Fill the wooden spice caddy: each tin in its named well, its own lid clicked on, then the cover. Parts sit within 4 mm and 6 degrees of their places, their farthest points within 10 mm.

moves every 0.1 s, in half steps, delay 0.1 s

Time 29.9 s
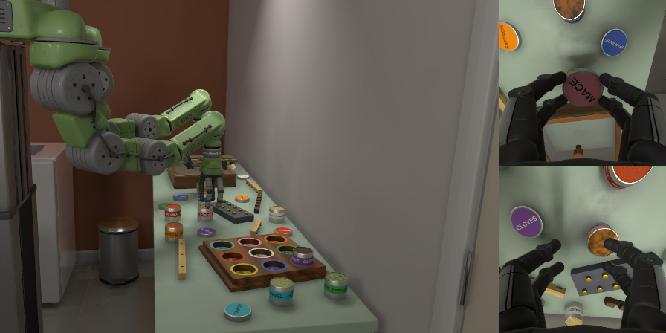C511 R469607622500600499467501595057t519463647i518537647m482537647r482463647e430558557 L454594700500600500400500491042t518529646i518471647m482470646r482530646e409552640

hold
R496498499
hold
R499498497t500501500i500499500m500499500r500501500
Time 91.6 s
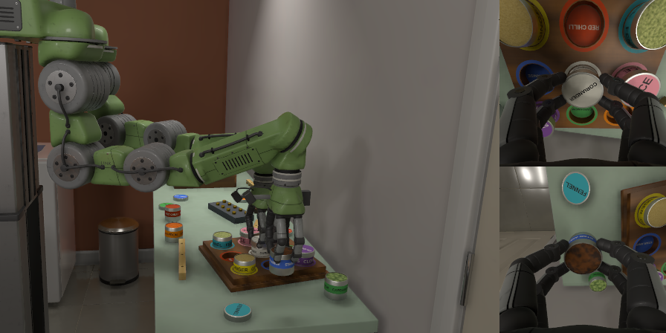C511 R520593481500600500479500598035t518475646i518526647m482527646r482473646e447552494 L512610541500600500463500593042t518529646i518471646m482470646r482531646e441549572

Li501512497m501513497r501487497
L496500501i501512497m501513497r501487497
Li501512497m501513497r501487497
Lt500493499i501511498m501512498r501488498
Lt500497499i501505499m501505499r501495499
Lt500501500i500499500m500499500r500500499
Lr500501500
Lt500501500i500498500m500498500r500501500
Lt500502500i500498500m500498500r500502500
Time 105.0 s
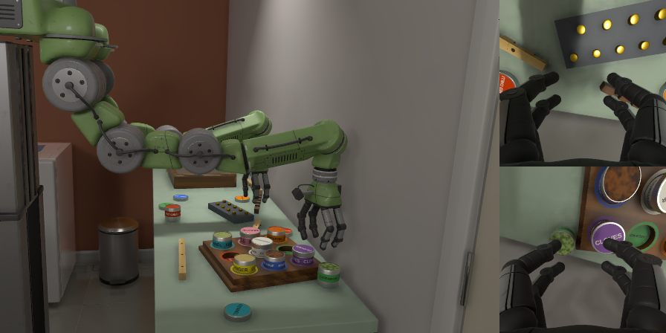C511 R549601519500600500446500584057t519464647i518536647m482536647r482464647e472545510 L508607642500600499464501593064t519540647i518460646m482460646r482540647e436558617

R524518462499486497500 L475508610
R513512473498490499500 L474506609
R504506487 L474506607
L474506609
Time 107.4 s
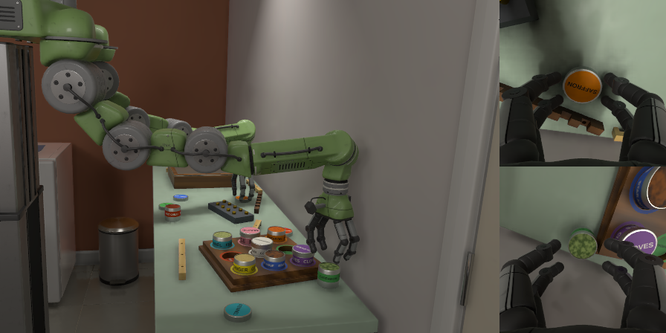C511 R553605513500600500439500580058t519463647i518537647m482537647r482463647e475544507 L498622689500600499464500593053t519535647i518465646m482465646r482535647e437555641

Lt500495500i500505500m500505500r500495500
Lt500495500i500505500m500505500r500495500
L497498497500500500500t500499500i500505500m500505500r500495500
Li500499500m500499500r500495500
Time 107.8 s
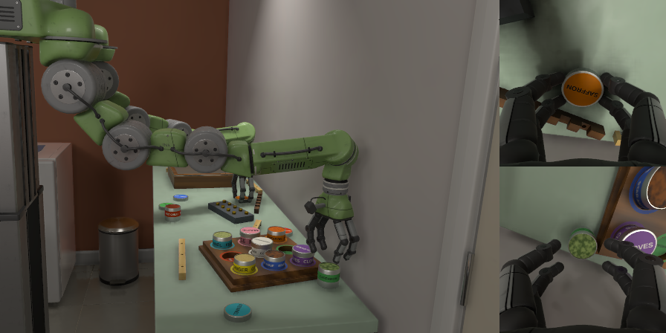C511 R553605513500600500439500580058t519463647i518537647m482537647r482463647e475544507 L498623689500600500464500593046t519531647i518469647m482469647r482531647e437556641

Lt500497499i500503499m500503499r500497499
Lt500492498i500508498m500508498r500492498
Lt500489498i500515497m500515497r500487497
Li500515497m500515497r500487497
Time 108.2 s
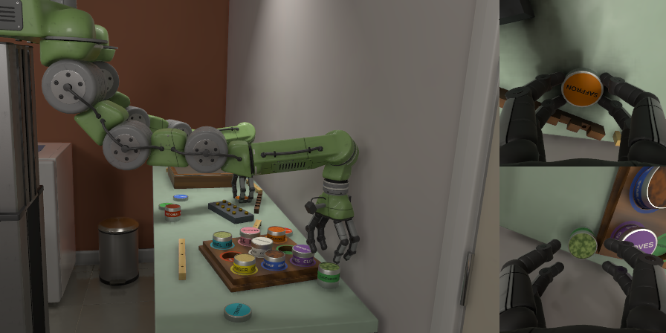C511 R553605513500600500439500580058t519463647i518537647m482537647r482463647e475544507 L498623689500600500464500593044t519529646i518469646m482470646r482530646e437556641

hold
L497498497r500487497
L497496497m500513497
Lt499490497
hold
L497498497
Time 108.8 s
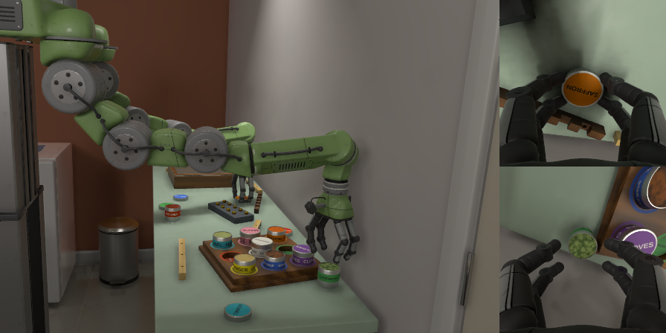C511 R553605513500600500439500580058t519463647i518537647m482537647r482463647e475544507 L498623688500600500464500593043t519529646i518470646m482470646r482530646e437556641

hold
hold
L499494497
L499486497
L497474497
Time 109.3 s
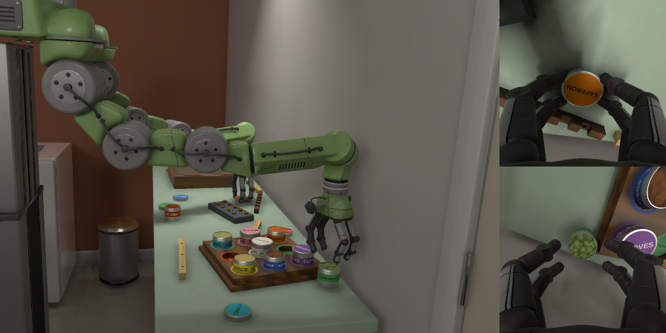C511 R553605513500600500439500580058t519463647i518537647m482537647r482463647e475544507 L498622688500600500464500593043t519529646i518470646m482470646r482530646e437556641

L496458499
L496436499
L502430475
L510446432
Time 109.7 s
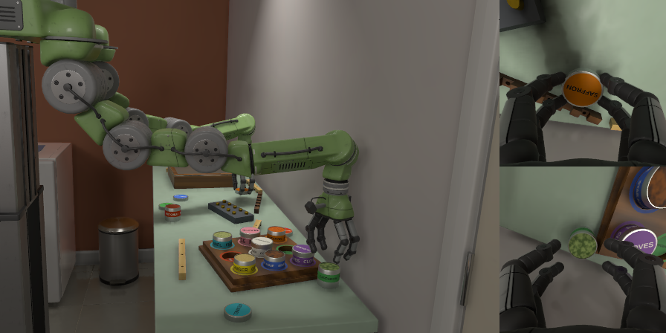C511 R553605513500600500439500580058t519463647i518537647m482537647r482463647e475544507 L498611687500600500464500593043t519529646i518470646m482470646r482530646e436553640

L519468399
L521484387
L522492385499498502500
L522494385
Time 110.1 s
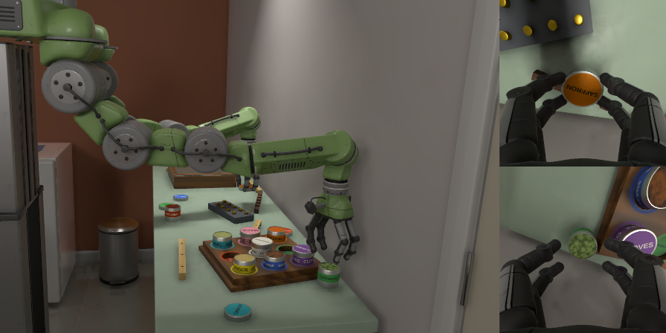C511 R553605513500600500439500580058t519463647i518537647m482537647r482463647e475544507 L503607666500600501464499593043t519529646i518470646m482470646r482530646e436556628

L522494385
L522494385
L522494385
L521494387
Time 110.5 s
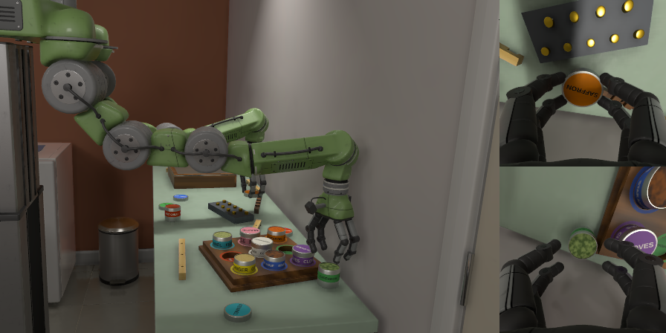C511 R553605513500600500439500580058t519463647i518537647m482537647r482463647e475544507 L508605642500600501463499593043t519529646i518470646m482470646r482530646e436556617

L521496387
L521494387
L521494389
L521492389
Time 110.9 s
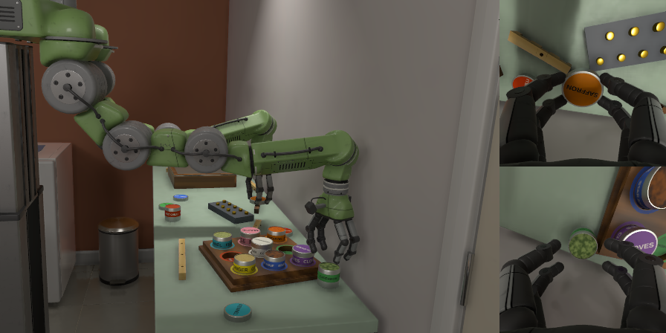C511 R553605513500600500439500580058t519463647i518537647m482537647r482463647e475544507 L513605619500600501463499593043t519529646i518470646m482470646r482530646e437555607

L521494389
L521494389498498499500
L521494389
L521492389
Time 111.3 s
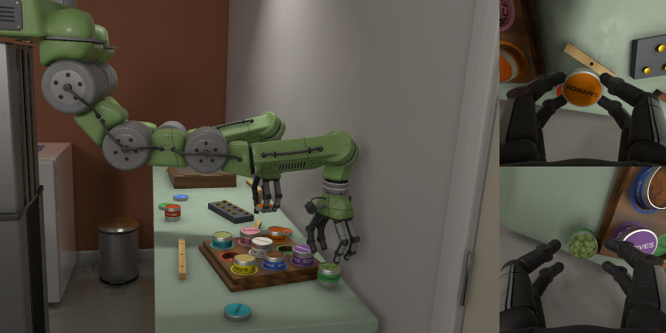C511 R553605513500600500439500580058t519463647i518537647m482537647r482463647e475544507 L518604596499600501462499593043t519529646i518470646m482470646r482530646e441551597

L521494389
L521496389
L518500405
L512502428
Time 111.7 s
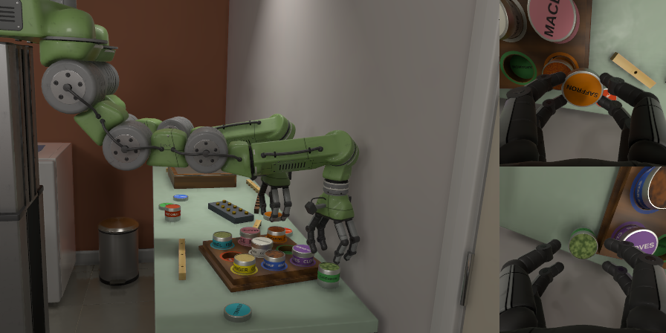C511 R553605513500600500439500580058t519463647i518537647m482537647r482463647e475544507 L523603573499600501462499593043t519529646i518470646m482470646r482530646e447546587

L506502458
L501500484
hold
hold
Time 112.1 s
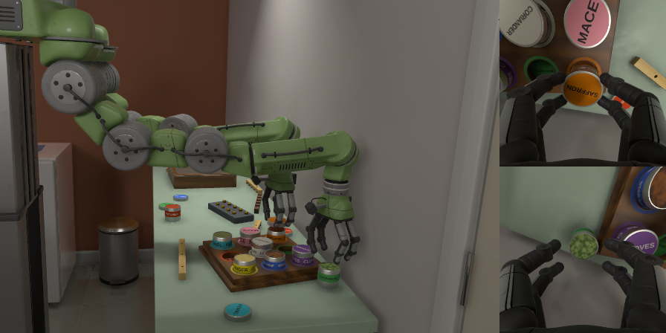C511 R553605513500600500439500580058t519463647i518537647m482537647r482463647e475544507 L524604567499600500462499593043t519529646i518470646m482470646r482530646e448545584

hold
hold
hold
L494500504
hold
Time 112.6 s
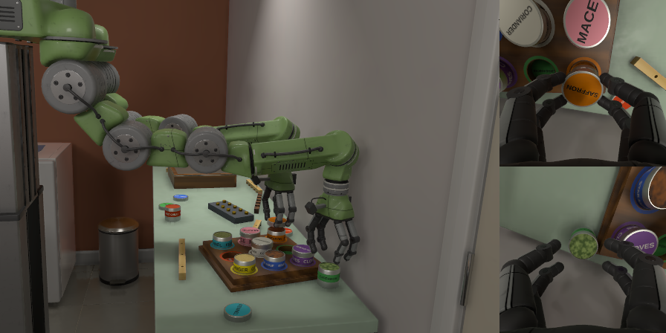C511 R553605513500600500439500580058t519463647i518537647m482537647r482463647e475544507 L524604568500600500462500593043t519529646i518470646m482470646r482530646e448545584

hold
hold
R497524501t500503500i500497500m500497500r500503500 L497510501
R497550503t500505500i500495500m500495500r500505500 L497520501
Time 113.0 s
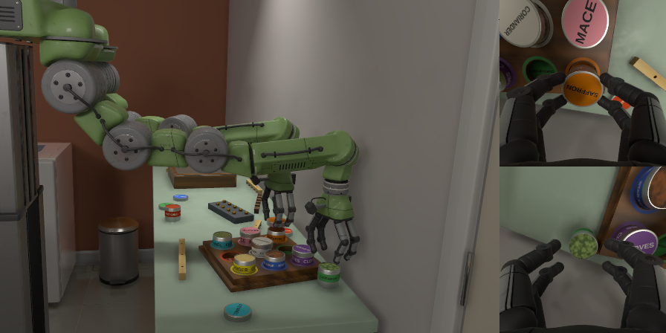C511 R553606513500600500439500580057t519464647i518537647m482536647r482464647e475544507 L524605568500600500462500593043t519529646i518470646m482470646r482530646e448546584

R497554503t500505500i500495500m500495500r500505500 L497524501
R497536503t500505500i500495500m500495500r500505500 L497518501
R496518501t500505500i500495500m500495500r500505500 L495516503
Rt500505500i500494500m500495500r500505500 L495510503
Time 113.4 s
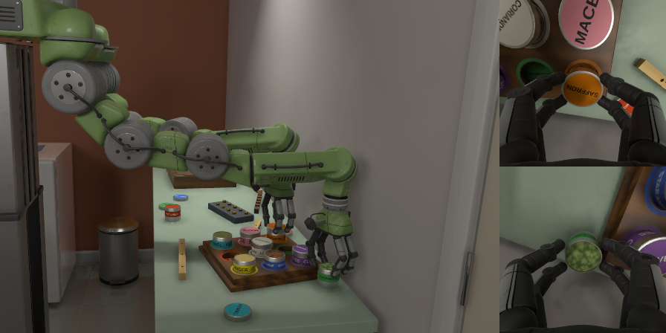C511 R553615513500600500439500580044t519471647i518530647m482530647r482470647e476548507 L524610568499600500462500593043t518529646i518470646m482470646r482530646e448548584

Rt500505500i500494500m500494500r500505500
Rt500502500i500494500m500494500r500505500 L497502501
Rt500503499i500496499m500496499r500503499 L497502501
Rt500506498i500492497m500492497r500508497
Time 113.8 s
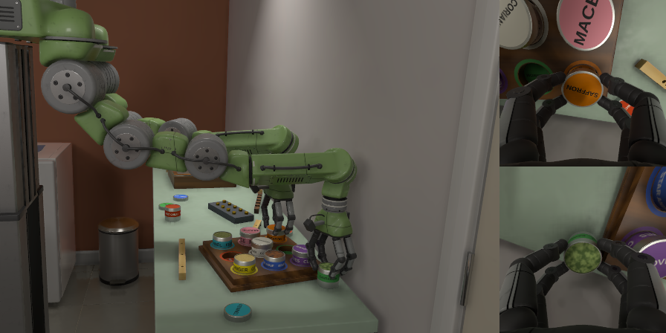C511 R553615513500600500439500580038t519473647i518527647m482527647r482472647e475548507 L524610568500600500462500593043t518529646i518470646m482470646r482530646e448548584

Rt500510497i500487496m500487496r500514496
Rt500510497i500486496m500487496r500514496
hold
hold
R497496503
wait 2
R495496503
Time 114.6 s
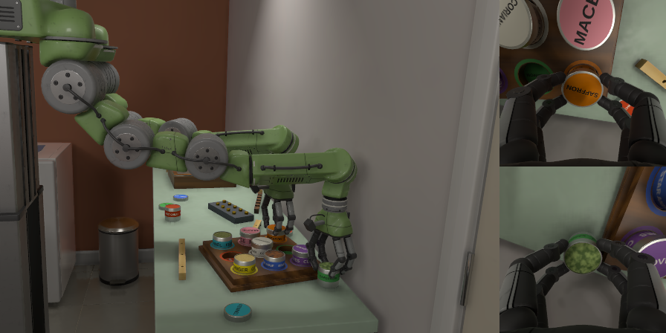C511 R553615513500600500439500580036t519474646i518526646m482526646r482473646e476548507 L524610568500600500462500593043t518529646i518470646m482470646r482530646e448548584

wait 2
R497496501t500514496i500481494m500481494r500519494 Lt500495499i500507499m500507499r500493499
Rt500515495i500479493m500479493r500521493 Lt500501500i500501500m500501500r500499500
Li500499500m500499500r500501500
Ri500478492m500479493 Lt500501500i500499500m500499500r500501500
Lt500502500i500498500m500498500r500502500
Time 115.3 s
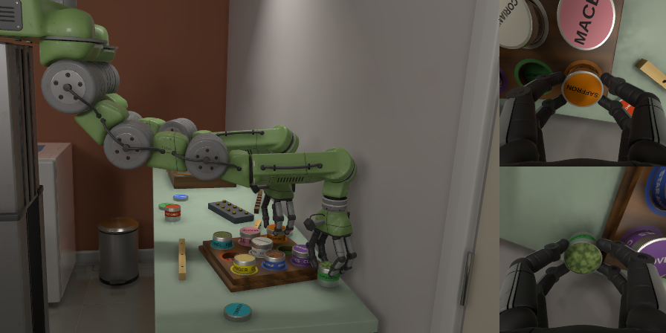C511 R553615513500600500439500580035t519475646i518526646m482526646r482474646e475548508 L524610568500600500462500593047t519531646i518468646m482468646r482531647e448548584

Lt500503500i500497500m500497500r500503500
Ri500479493 Lt500509500i500491500m500491500r500509500
Lr500509500
Lt500506500
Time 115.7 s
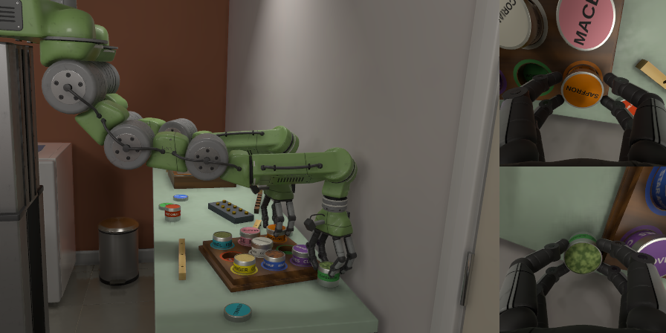C511 R553615513500600500439500580035t519475646i518526646m482526646r482474646e475548508 L524611568500600500462500593062t519539646i518461647m482461646r482538647e448548584

hold
Lr500501500
hold
L497496501
hold
L496486501
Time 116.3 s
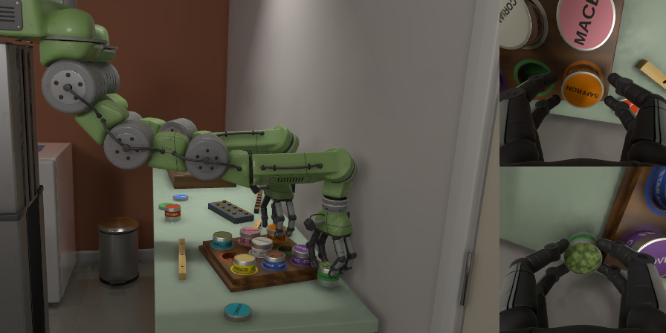C511 R553615513500600500439500580035t519475646i518526646m482526646r482474646e475548508 L524610568500600500462500593066t519541646i518459646m482459646r482541647e448548584

L495468503
L489460521508500503500
L474468557523500508500
L470486564526500511500
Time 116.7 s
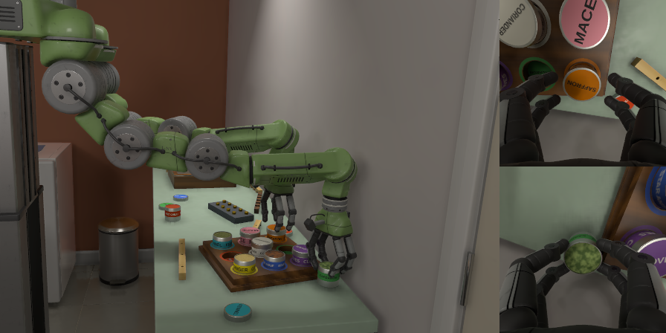C511 R553615513500600500439500580035t519475646i518526646m482526646r482474646e475548508 L523605571499600504462496593066t519541646i518459646m482459646r482541647e447545585

L481504538
L492520512
L497532503
R496490501 L497536501
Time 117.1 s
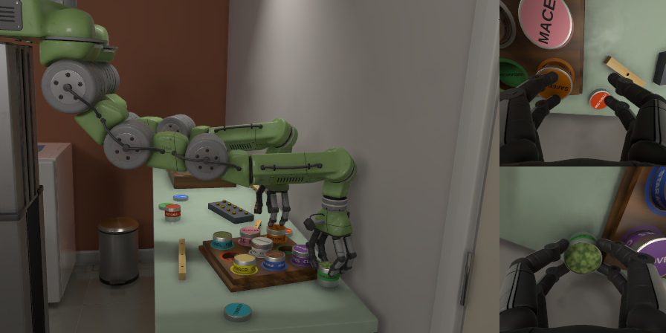C511 R553615514500600500439500580035t519475646i518526646m482526646r482474646e475548508 L520606578495599513463486592065t519541646i518460646m482460646r482541647e447546585

R497476501 L494544504
R501456503 L494546506i500496502m500496502
R503438503499500502500 Li500494503m500493503
R498428512499504502500 L492534510i500492503m500492503
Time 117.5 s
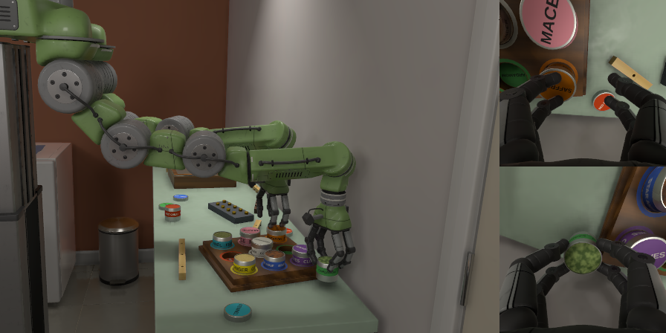C511 R552608513501600500439500580035t519475646i518526646m482526646r482474646e476544508 L520607576497599510463490592061t519541646i518464644m482464644r482541647e447547586

R491426527499510502500 L492518510i500490504m500490503
R475444549499514502500 L493500508i500489504m500489503
R459470571497516501500 L494484506i500490503m500490503
R446492585497516501500 L488474523i500491502m500491502
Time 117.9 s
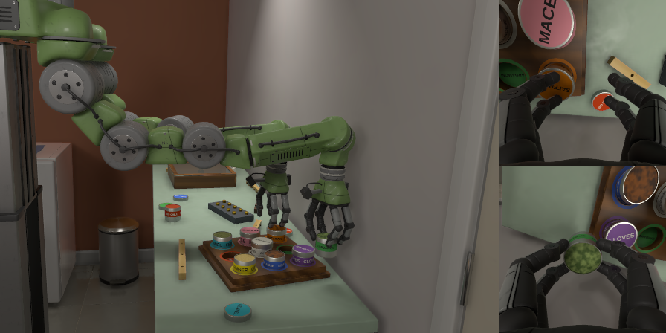C511 R549596520500600500445500584035t519475646i518526646m482526646r482474646e472543512 L520606578495599511463488592066t519541646i518459647m482459647r482541647e447546586

R439496591500518500500 L479464556503498499500i500497500m500496500
R438494591500518500500 L470468587497498497500i500504499m500504499
R438494591500516500500i501478493m501479494r501520494 L466478600494500498500i500505498m500506498e471518549
R448500579499514502500i501478493m501479494r501520494e475508532 L467488603494500498500i500504499e474522550
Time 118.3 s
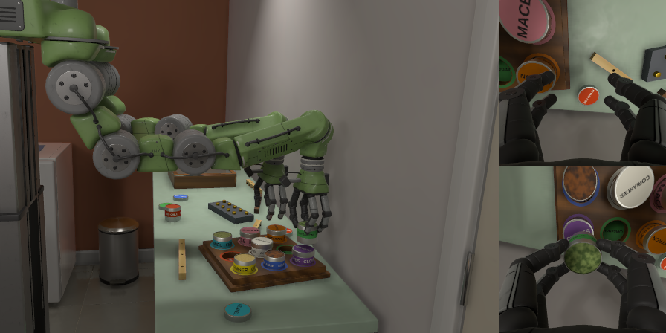C511 R538595538500600499456501590035t519475646i518526646m482526646r482474646e463548520 L516600590496599510462489592069t519541646i518456648m482455648r482541647e441547593

R463510559501512503500i501479493m501479494r501520494e483506524 L472494602496500499500e478518547
R478510533i501479493m501479493r501521494 L474494601496500499500e480512546
R490506511i501479493m501479493r501521494 L473494599496500499500
Rt499514496i501479493m501479493r501521494 L471492598494500498500
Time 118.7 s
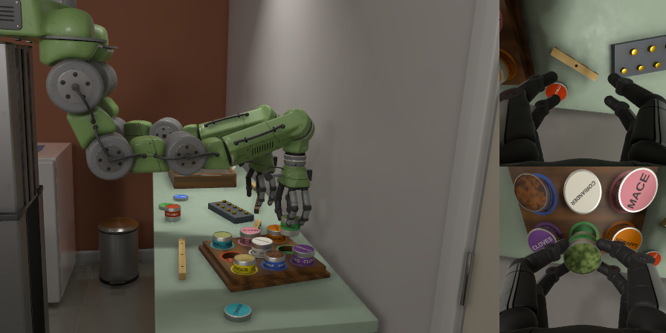C511 R531597549500600499462500593035t519475646i518526646m482526646r482474646e460550523 L511599611498600506462493592067t519541646i518458647m482459646r482541647e435551603

Rt499514495i501479493m501479493r501521493 L469490599494500498500
Ri501479493m501479493r501521493 L470490600496500499500
Ri501479493m501479493r501521493 L470492600496500499500
Ri501479493m501479493r501520493 L474494588496500499500
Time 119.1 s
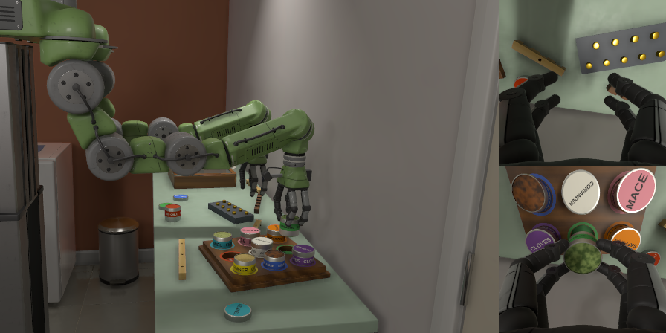C511 R531597549499600500462500593035t519475646i518526646m482526646r482474646e460550523 L505597632499600502462497593067t519541646i518458647m482459646r482541647e432551613

Ri501479493m501479493r501520493 L479494567496500499500
R498498499i501479493m502479493r502520493 L487496540
Ri502479493m502479493r502520493
Ri502479493m502479493r502520493
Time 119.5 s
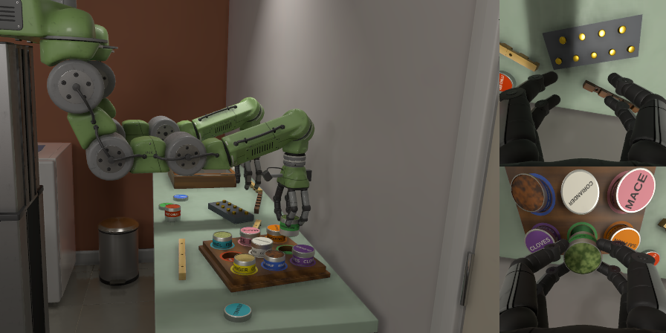C511 R531597549499600500462500593035t519475646i518526646m482526646r482474646e460550523 L501597644500600500462500593067t519541646i518458647m482459646r482541647e431551617

Ri502479493m502479493r502520493 L499496497501500498500
Ri502479493m502479493r502520494
Ri502479493m502479493r502520494
Ri502479493m502479493r502520493
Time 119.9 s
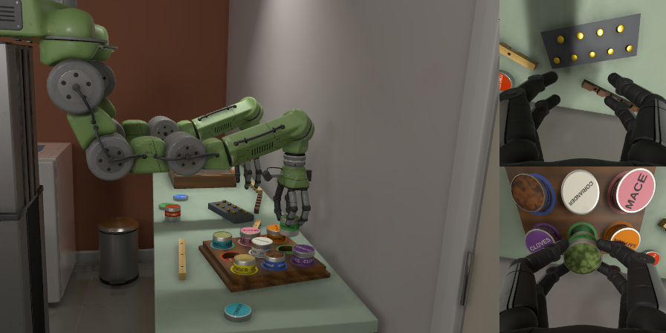C511 R531597549499600500462500593035t519475646i518526646m482526646r482474646e460550523 L502596644500600500462500593067t519541646i518458647m482459646r482541647e431551617

Ri502479493m502479493r502520493 L497500497
R499500497i502479493m502479493r502520493 L497500495
R499500496i502479493m502479493r502520493
Ri502479493m502479493r502520493
Ri502479493m502479493r502520493
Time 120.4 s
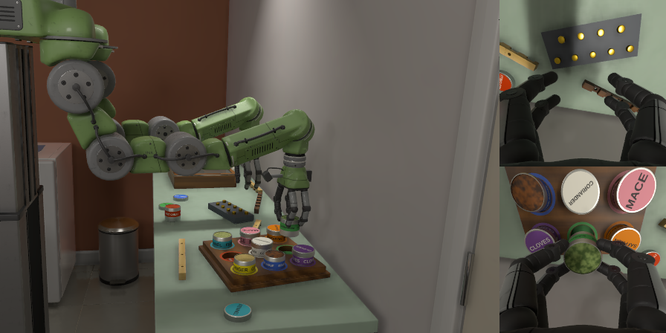C511 R531597549499600500462500593035t519475646i518526646m482526646r482474646e460550523 L502596644500600500462500593067t519541646i518458647m482459646r482541647e431551617

Ri502479493m502479493r502520493
R496504499i502479493m502479493r502520494
R496530499i502479493m502479493r502520494
R494554498i502479493m502479493r502520493
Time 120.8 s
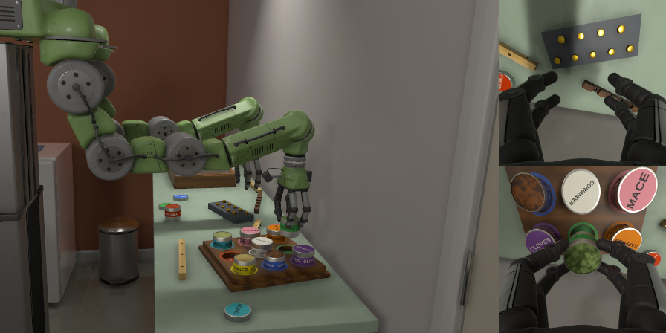C511 R531599549499600500462500593035t519475646i518526646m482526646r482474646e460551523 L502596644500600500462500593067t519541646i518458647m482459646r482541647e431551617

R495558496i502479493m502479493r502521493
R497542497i502479493m502479493r502521493
R499528497i502479493m502479493r502521493
R498522499i502479493m502479493r502520493
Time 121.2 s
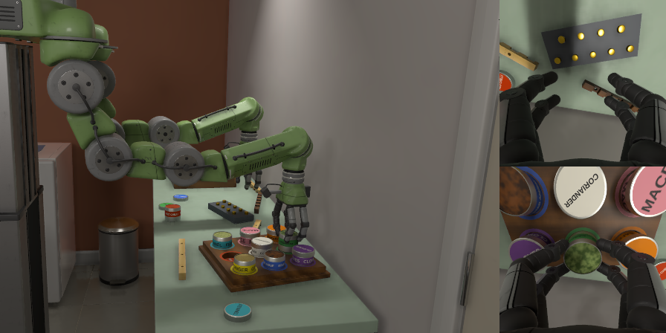C511 R531609549499600500462500593035t519475646i518526646m482526646r482474646e459556522 L502596644500600500462500593067t519541646i518458647m482459646r482541647e431551617

R496518499i502479493m502479493r502520493
R496512499i502479493m502479493r502521493
Ri502479493m502479493r502520493
Ri502479493m502479493r502520493
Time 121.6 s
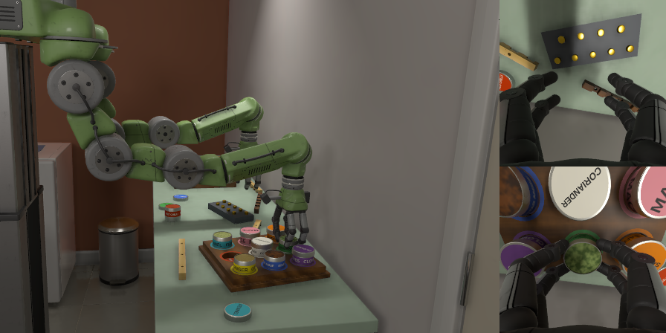C511 R531612549499600500462500593035t519475646i518526646m482526646r482474646e459558522 L502596644500600500462500593067t519541646i518458647m482459646r482541647e431551617

Ri502479493m502479493r502520493
Ri502479493m502479493r502520493
Rt499511497i501484495m501484495r501516495 L498498499500502500500t500503500i500498500m500497500r500503500
Rt500504499i501494499m501494499r500505499 L504498499500514500500t500506500i500495500m500494500r500506500
R499496497t500499500i500501500m500501500r500499500 L510498501500528500500i500495500
Rt500499500i500501500m500501500r500499500 L514498503500536500500
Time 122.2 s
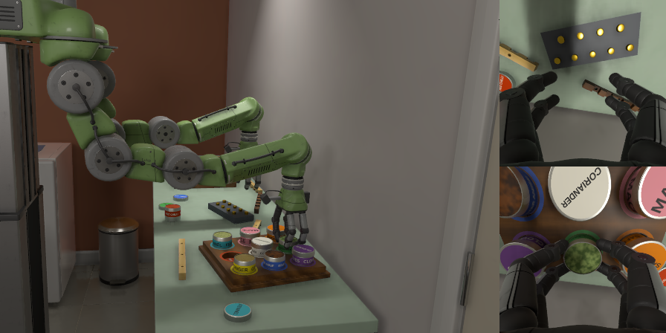C511 R531612549500600500462500593036t519474646i518526647m482527647r482473646e459558522 L502596644500600500469500595074t519545646i518455647m482455646r482545647e432551617

R498490499t500499500i500501500m500502500r500499500 L514496503500538500500
R498468499t500498500i500502500m500502500r500498500 L516496503500538500500
R494446492t500494500i500506500m500505500r500495500 L514496503501538498500
R482446458t500488500i500513500m500511500r500488500 L514498503501538498500e520510505
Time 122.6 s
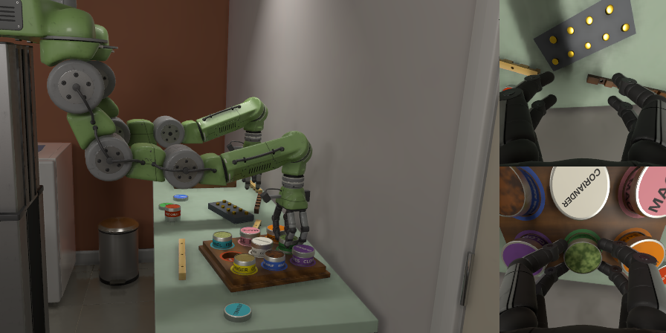C511 R531608549500600500462500593042t519472646i518529647m482530647r482471646e459556522 L506596645499600500495500600077t519547646i518453647m482453646r482547647e436551619

R470462420t500489500i500511500 L512498502501538498500
R463478397i500507500m500507500 L513496500500538500500
R461486390 L515496501502536501500
R459492389 L514498503502536501500
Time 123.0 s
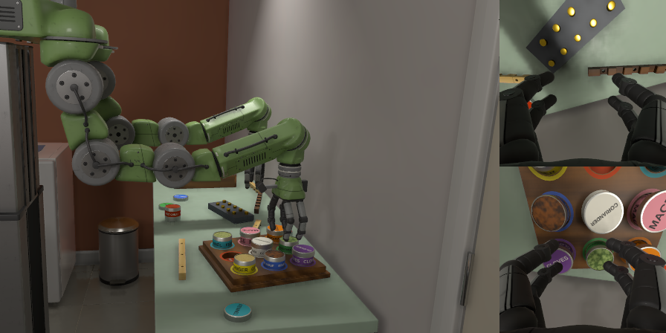C511 R526601533500600500462500593064t519460646i518540647m482539647r482460646e451557513 L509596646500600499523501597077t519547646i518453647m482453646r482547647e439551620

R459494389 L514498503501538498500
R461494392 L513498504501538498500
R461494392e464494463 L513498504500536500500
R461492392e465492465 L514498503500536500500
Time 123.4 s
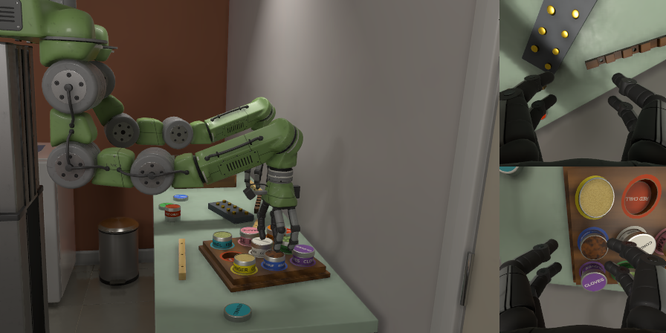C511 R518599510500600500462500593065t519460646i518540647m482540647r482460646e442557504 L513596647500600500548500588077t519547646i518453647m482453646r482547647e442551621

R461494392e469492466 L514496503501538498500
R461494392e472494470 L514498503501538498500
R461494392e477496469 L516496503501536498500
R459494391498502499500e479498470 L514498503500536500500
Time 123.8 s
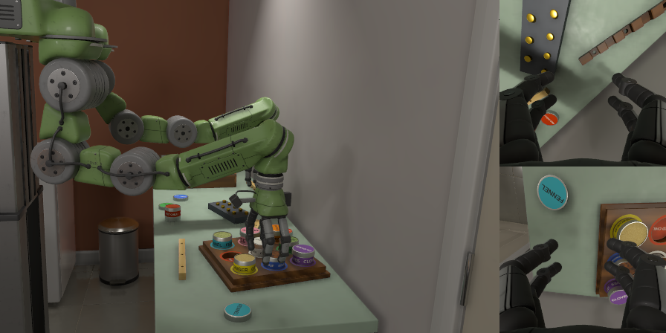C511 R511598488500600500462500593065t519460646i518541647m482540647r482460646e436556497 L516596648500600500569500572077t519547646i518453647m482453646r482547647e446550622

R461492392e485500470 L513498504500538500500e512496502
R462490394 L513496504500538500500
R463492397 L513498504500536500500
R469494418 L510498501501530498500
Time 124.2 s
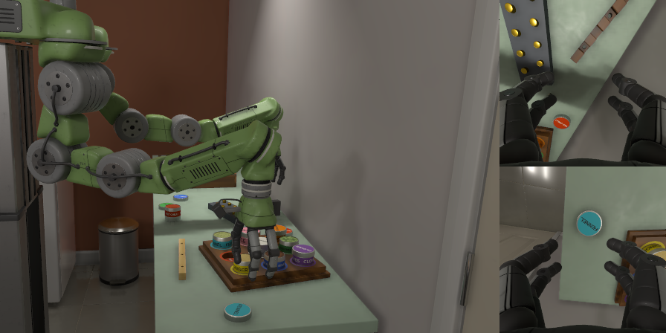C511 R503596466501600500463500593065t519460646i518541647m482540647r482460646e433555491 L519596649499600500586501551077t519547646i518453647m482453646r482547647e449548623

R478496442 L506498502501522498500
R487496470
hold
L497500501500500500500
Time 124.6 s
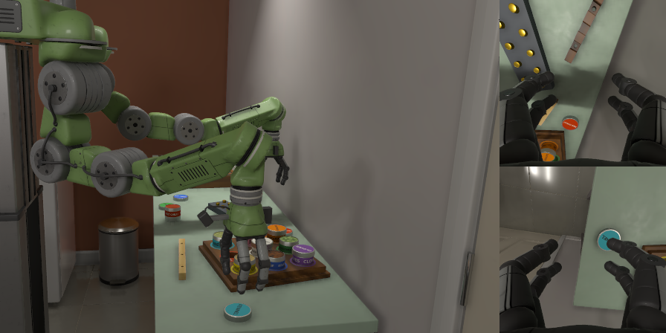C511 R499596455500600500463500593065t519460646i518541647m482540647r482460646e432554488 L521596649500600500592500539077t519547646i518453647m482453646r482547647e450548623

R497500501500500500500
hold
hold
B500503500
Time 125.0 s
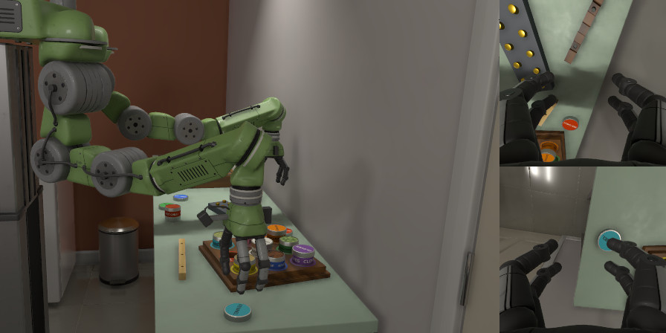C511 R499596455500600500463500593065t519460646i518541647m482540647r482460646e432554488 L521596649500600500592500539077t519547646i518453647m482453646r482547647e450548623

B499508500
B498515500
B497521500
B496527500
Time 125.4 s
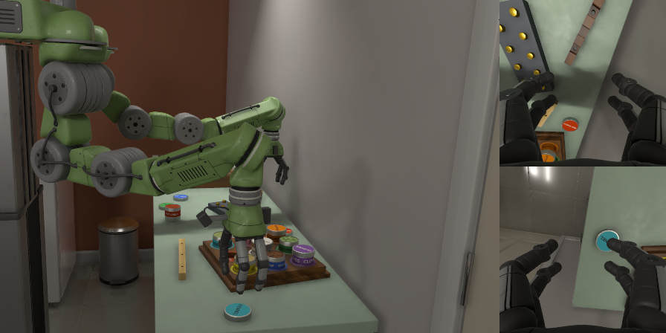C511 R498596458500600500463500593065t519460646i518541647m482540647r482460646e430554493 L520596652500600500592500539077t519547646i518453647m482453646r482547647e448548628

B495533500
B495539500
B495544500
B494549501
